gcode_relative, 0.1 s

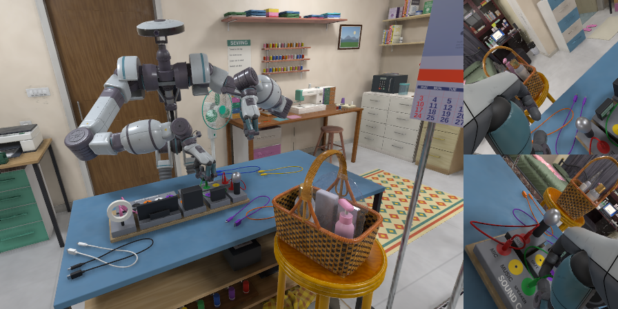R 590 136 73, 8 -7 -99, 77 64 1, 0, tips 23 48 133, 28 69 135, 9 55 82. L 637 327 265, 1 0 -100, -100 0 -1, 9, tips 24 -37 133, 26 -79 136, 8 -54 92. Base. Camera 1617 83 576, -92 16 -35, 19 98 -4

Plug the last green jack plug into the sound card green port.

T1 G91 G1 X0.2 Y-0.1 Z-3.3 A0.0 B0.0 C0.0 S0.4
T1 M100 (thumb) 0.4 1.1 -0.8
T1 M100 (middle) 0.0 0.5 -1.1
T2 G91 G1 X0.0 Y0.0 Z0.0 A0.0 B0.0 C0.0 S9.4
